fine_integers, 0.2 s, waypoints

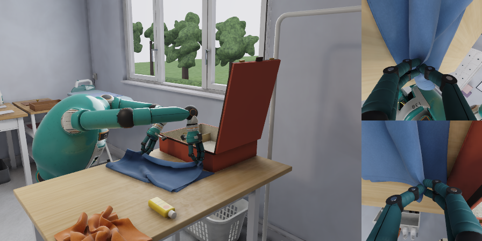R 712 -284 78, 14 -20 -97, 58 81 -8, 0, tips 0 -2 144, 12 10 146, -12 10 145. L 417 -140 63, -43 -47 -77, -27 -75 61, 0, tips 0 2 144, 12 -9 147, -12 -10 145. Base. Camera 771 -1635 624, -10 96 -25, 100 10 -1
71233,-28441,7796,8860,27972,-2200,0,0,-239,14403,1151,991,14581,-1152,1050,14534,41653,-14008,6251,24499,-5309,-4602,0,0,227,14440,1152,-941,14680,-1151,-1017,14490,0,0,0

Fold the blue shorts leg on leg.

71745,-27958,7702,8788,27893,-2048,0,0,2156,12777,1152,-1101,13564,-1151,-861,13599,42230,-13518,5910,24027,-5073,-4917,0,0,-2241,12794,1152,1420,13533,-1152,676,13669,-11,-12,-1
